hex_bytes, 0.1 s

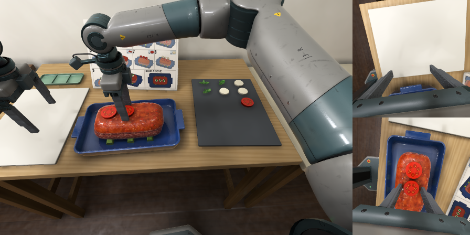R -175 432 404, 0 100 0, -8 0 100, 65. L -476 449 395, 0 100 0, -7 0 100, 128. Base. Head -9 49. Camera 546, 0 76 65, 100 0 0

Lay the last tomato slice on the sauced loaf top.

8008007B38008008007DC80080080080080080000A800800800800800
